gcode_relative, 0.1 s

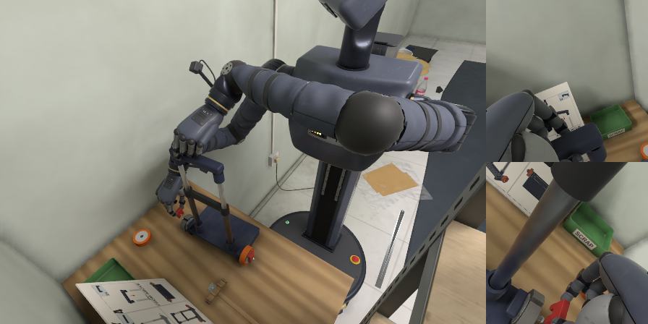R 441 -356 835, -1 0 -100, 100 8 -1, 8, tips 15 31 124, 15 63 125, 6 45 63, -10 43 56, -22 42 51. L 428 -247 1132, 20 -31 -93, -98 -6 -19, 9, tips 17 -32 123, 15 -66 125, 6 -45 63, -10 -43 56, -22 -42 51. Base. Camera 715 182 1545, -56 -47 -68, -60 80 -6

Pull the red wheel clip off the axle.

T1 G91 G1 X4.8 Y-15.9 Z-8.4 A-0.2 B-0.6 C0.5 S0.0
T2 G91 G1 X0.0 Y0.0 Z0.0 A0.0 B0.0 C0.0 S0.0
